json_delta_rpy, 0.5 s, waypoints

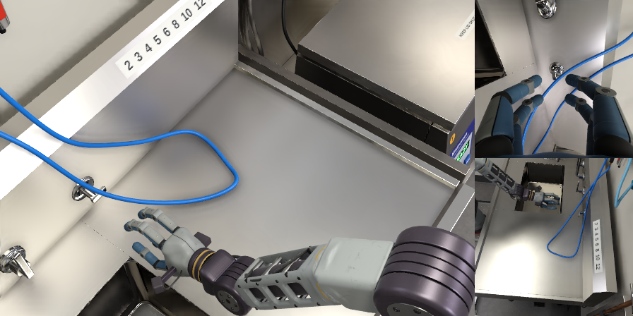R 875 62 139, 95 2 -30, 30 -12 95, 36, tips 18 -26 147, 18 26 146, -18 26 146, -18 -26 147. Camera 392 385 1189, 35 -45 -82, -80 -61 0

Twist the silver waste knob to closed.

{"arm": {"position": {"x": 88.6, "y": 19.8, "z": -28.5}, "rotation": {"roll": -6.8, "pitch": -8.7, "yaw": 1.5}, "index": {"index_x": 0.0, "index_y": 0.6, "index_z": 0.4}, "middle": {"middle_x": 0.0, "middle_y": 0.6, "middle_z": 0.4}, "ring": {"ring_x": 0.0, "ring_y": -0.5, "ring_z": 0.4}}}
